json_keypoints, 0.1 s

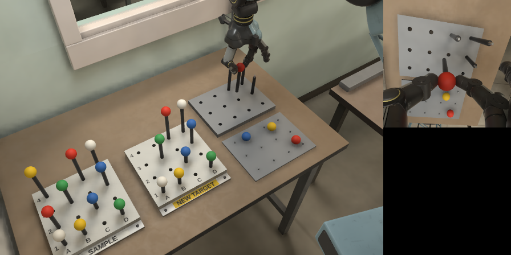R 787 193 997, 2 -5 -100, 38 -92 6, 25, tips 0 -26 175, 30 94 176, 0 22 178, -30 94 177. Base. Camera -72 576 1762, 63 -15 -76, -25 -97 -2
{"arm": {"points": [785.0, 199.3, 1116.4, 778.9, 214.0, 995.4, 796.0, 172.4, 997.8], "thumb": [0.0, -26.3, 175.5], "index": [30.3, 94.3, 176.0], "middle": [0.0, 22.0, 178.2], "ring": [-30.3, 94.4, 176.6]}, "base": [0.0, 0.0, 0.000]}

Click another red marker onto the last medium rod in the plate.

{"arm": {"points": [763.0, 231.7, 1152.8, 759.0, 239.3, 1032.1, 770.6, 211.2, 1033.8], "thumb": [0.0, -15.3, 172.0], "index": [30.3, 94.2, 175.8], "middle": [0.0, 5.5, 172.2], "ring": [-30.3, 94.3, 176.6]}, "base": [-0.2, 0.0, 0.000]}
